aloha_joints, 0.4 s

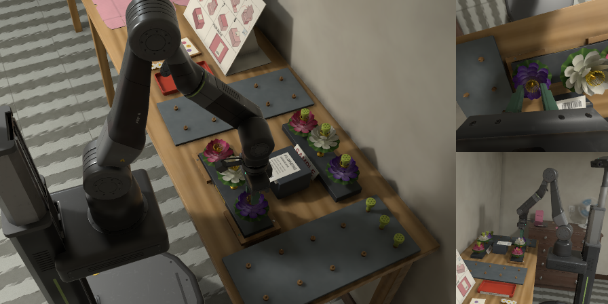R joints 9 28 109 0 43 -6, 411 -119 926, 0 0 -100, 5 100 0, 31. Torso joints 466. Base. Camera 65 -868 2060, 23 61 -76, 94 -34 0
[0.151, 0.489, 1.908, 0.006, 0.745, -0.106, 0.29, 0.466, 0.000, 0.000, 0.000]

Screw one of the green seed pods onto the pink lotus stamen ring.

[0.152, 0.484, 1.904, 0.005, 0.754, -0.107, 0.38, 0.466, 0.000, 0.000, 0.000]
